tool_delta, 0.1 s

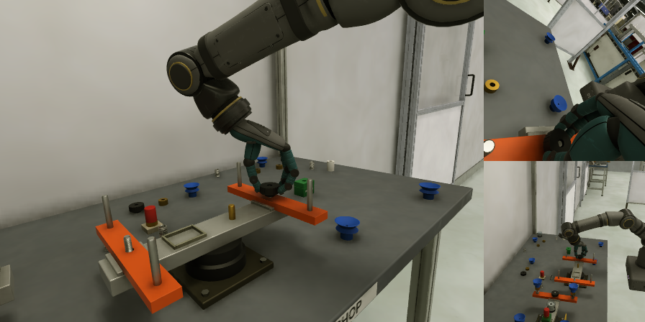R 38 150 437, 0 100 0, 99 0 -11, 23, tips 14 21 104, 18 57 105, 4 57 105. Base. Camera 247, -1 23 97, 100 6 0

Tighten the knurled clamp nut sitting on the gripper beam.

R499500500500500500499t500499500i500501500m500501500 B500500500
